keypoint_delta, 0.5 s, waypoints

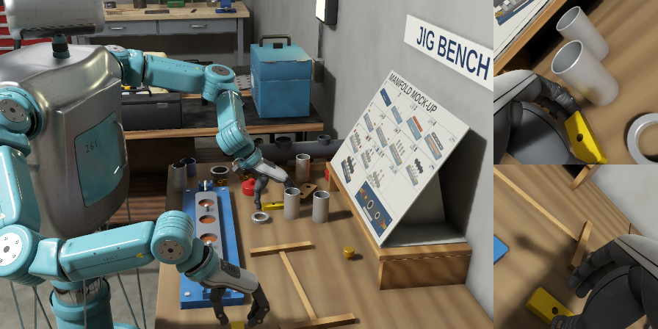R -22 665 748, 0 100 0, 99 0 10, 34, tips 15 22 124, 21 71 125, 4 71 125. L 66 699 1233, 0 100 0, -99 0 -16, 66, tips 15 -7 124, 21 -88 125, 4 -88 125. Base. Camera 713, 0 43 90, 100 1 0

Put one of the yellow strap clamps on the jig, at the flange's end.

R500500500496500500505500501t500500500i500500500m500500500 L500501500519499503479500497t501476497i499517499m500509499 B500500500
